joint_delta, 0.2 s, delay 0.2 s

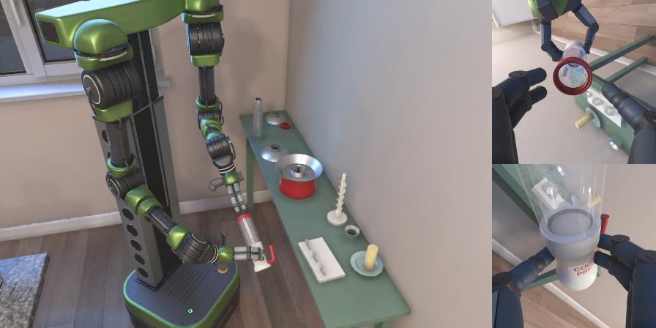R joints 13 -15 97 45 -77 -42, 490 -132 810, 77 60 -23, 47 -28 84, 39, tips 0 -28 145, 12 28 146, -12 28 146. L joints -49 -19 127 -16 -90 -4, 382 -43 899, 67 -52 -53, -19 57 -80, 62, tips 0 41 145, 12 -39 146, -12 -39 147. Torso joints 633. Base. Camera 903 -890 1806, -41 70 -58, 87 50 -1

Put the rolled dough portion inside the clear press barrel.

R500498503500500501485t500532487i500474491m500476492 L499498501499501501501t500500500i500500500m500500500 B517494466
